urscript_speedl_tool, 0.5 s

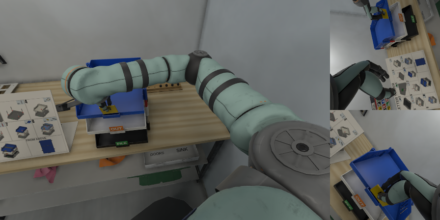R -199 382 361, 5 100 3, -26 -2 97, 0, tips 13 32 104, 18 46 105, 2 44 104. L -483 274 194, -67 71 21, -39 -10 -91, 28, tips 13 -19 105, 18 -59 106, 3 -59 105. Base. Head -34 46. Camera 670, 1 73 68, 100 -2 0

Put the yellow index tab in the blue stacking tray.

speedl(in_tool([-0.001, 0.008, 0.015, 0.00, 0.00, -0.02]), a=5) # right
rq_move(254) # right
set_thumb([0.000, 0.000, 0.000]) # right
set_index([0.000, 0.000, 0.000]) # right
set_middle([0.000, 0.000, 0.000]) # right
speedl(in_tool([0.000, 0.000, 0.000, 0.00, 0.00, 0.00]), a=5) # left
rq_move(166) # left
set_thumb([0.000, 0.000, 0.000]) # left
set_index([0.000, 0.000, 0.000]) # left
set_middle([0.000, 0.000, 0.000]) # left
set_base([0.000, 0.000, 0.000])
set_head([0.00, 0.00])
